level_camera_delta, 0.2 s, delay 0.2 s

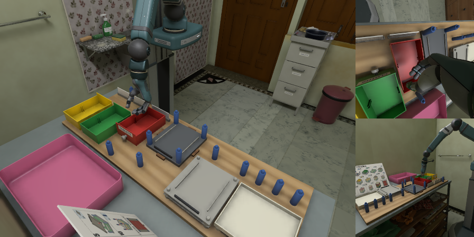R -180 519 709, -65 75 -13, 76 61 -25, 18, tips 16 30 124, 24 63 125, 6 63 125. Base. Camera 1486, 1 63 78, 100 -2 0

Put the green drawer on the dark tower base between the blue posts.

R483502521510468506501t500500500i500500500m499500500 B500500500
